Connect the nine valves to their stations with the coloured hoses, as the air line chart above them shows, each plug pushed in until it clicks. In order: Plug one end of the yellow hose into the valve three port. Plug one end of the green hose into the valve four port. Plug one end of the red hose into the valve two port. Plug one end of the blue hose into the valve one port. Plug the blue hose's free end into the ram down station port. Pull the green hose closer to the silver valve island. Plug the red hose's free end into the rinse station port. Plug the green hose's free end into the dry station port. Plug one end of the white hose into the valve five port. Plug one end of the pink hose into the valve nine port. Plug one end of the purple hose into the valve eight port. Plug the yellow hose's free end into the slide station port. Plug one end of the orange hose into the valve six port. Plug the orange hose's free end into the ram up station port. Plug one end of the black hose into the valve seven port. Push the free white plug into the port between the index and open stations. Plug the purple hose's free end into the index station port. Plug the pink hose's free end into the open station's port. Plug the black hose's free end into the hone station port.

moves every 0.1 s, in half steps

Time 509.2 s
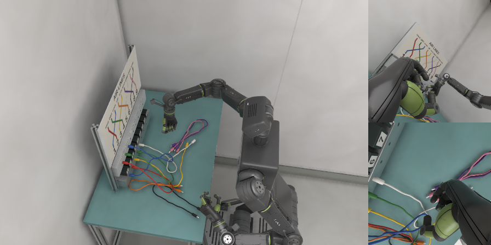C550 R466901560480563425521578559017t517525607i517569608m507544574r490540566l478539560e542854606 L524875450511490599587549496017t517475606i517431608m506456575r490460566l479461559e614894402

R579446489487476486500
R567454489489480488500
R556462493490482492500
R542470494493486493500
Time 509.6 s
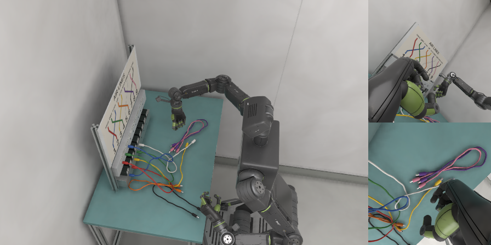C550 R480892559495558418519581556017t517525607i517569608m507544574r490540566l478539560e549850611 L524875450511490599587549496017t517475606i517431608m506456575r490460566l479461559e614894402

R532478496495488495500
R518488497
hold
hold
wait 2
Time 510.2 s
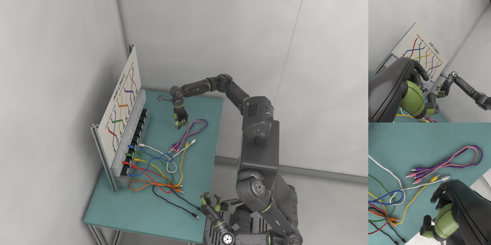C550 R484889558499556417518581555017t517525607i517569608m507544574r490540566l478539560e550850611 L524875450510490599587549496017t517475606i517431608m506456575r490460566l479461559e614894402

hold
R499498496498502500500
R496498489494504501500
R494498481490508500500
R490496471486512501500
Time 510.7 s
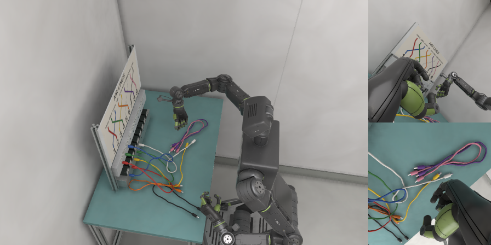C550 R483889556497553415519584551017t517525607i517569608m507544574r490540566l478539560e550851611 L524875450510490599587549496017t517475606i517431608m506456575r490460566l479461559e614894402

R486492460482518499500
R482490450475522499500
R481486445469526498500
R478480441464532495500
